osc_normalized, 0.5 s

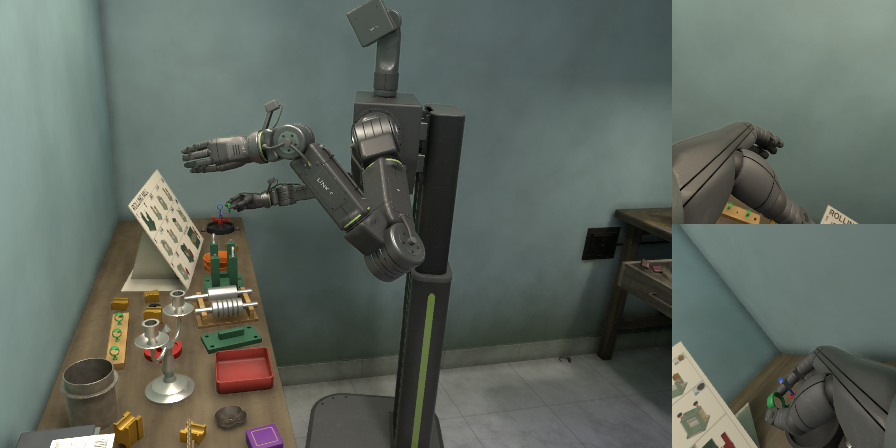R 549 -344 99, 64 74 -21, 75 -66 -2, 8, tips 13 24 105, 13 53 105, 5 37 57, -9 34 51, -18 33 46. L 420 360 443, 63 -71 -31, -75 -67 1, 81, tips 13 10 103, 18 -89 104, 3 -90 105, -11 -90 102, -24 -88 86. Base. Camera 106 1467 689, 4 -94 -33, -100 -5 5

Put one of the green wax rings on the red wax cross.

[0.063, -0.103, -0.058, 0.336, -0.147, -0.059, 1.00, 0.009, 0.003, 0.005, 0.000, 0.000, 0.000, 0.000, 0.000, 0.000, 0.000, 0.000, 0.000, 0.000, 0.000, 0.000, 0.001, 0.002, -0.001, 0.000, 0.000, 0.000, -1.00, 0.000, 0.000, 0.000, 0.000, 0.000, 0.000, 0.000, 0.000, 0.000, 0.000, 0.000, 0.000, 0.000, 0.000, 0.000, 0.000, 0.000, 0.000]
